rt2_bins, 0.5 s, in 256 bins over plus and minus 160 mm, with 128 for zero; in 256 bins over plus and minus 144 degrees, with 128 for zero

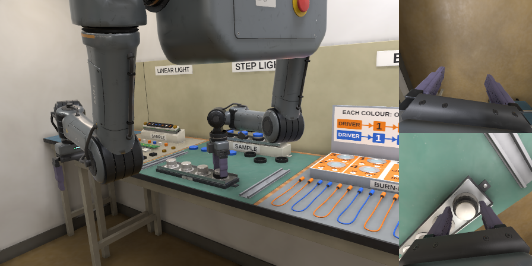R 421 -303 49, 1 0 -100, -92 40 -1, 64. L 500 199 132, 0 0 -100, 0 100 0, 94. Base. Camera -436 466 450, 77 -61 -21, -63 -77 -6

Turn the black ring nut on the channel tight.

0 128 128 128 128 128 115 124 128 128 128 128 128 128 0 128 128 128
